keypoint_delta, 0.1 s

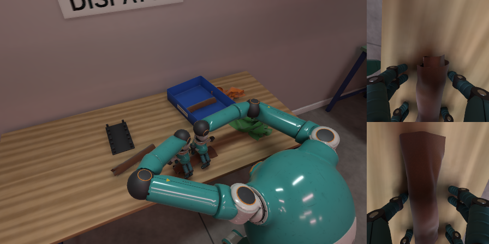R 87 959 658, 1 100 0, 57 0 -82, 80, tips 0 -49 145, 12 48 147, -12 48 147. L 2 959 601, 0 100 0, -57 1 82, 80, tips 0 49 145, 12 -48 146, -12 -48 147. Base. Camera 977, 1 72 69, 100 -1 0

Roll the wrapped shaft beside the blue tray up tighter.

R505493499493497509498503501t500500500i500500500m500500500 L505493499498497501493503509t500501500i500500500 B500500500
